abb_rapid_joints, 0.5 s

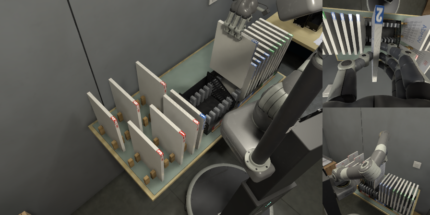R joints 82 61 114 112 -90 119 -108, 453 -79 502, -2 9 -100, -31 95 9, 10, tips 0 -19 175, 30 15 178, 0 15 178, -30 14 178. Torso joints 978. Base. Camera -269 612 1261, 53 -23 -82, -42 -91 -2
MoveAbsJ [82.0,61.4,114.4,112.2,-89.5,119.1,-108.2], vmax, fine, tool0;
g_MoveTo 10.3;
Set_thumb [0.0,-18.6,175.4];
Set_index [30.3,15.1,177.9];
Set_middle [0.0,15.0,177.9];
Set_ring [-30.3,14.4,177.9];
Set_torso [977.7];
Set_base [0.0,0.0,0.0];

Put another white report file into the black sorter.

MoveAbsJ [86.1,66.9,109.4,117.7,-93.6,114.2,-108.4], vmax, fine, tool0;
g_MoveTo 0.0;
Set_thumb [0.0,1.4,166.4];
Set_index [30.3,4.8,174.3];
Set_middle [0.0,5.1,174.2];
Set_ring [-30.3,0.7,172.1];
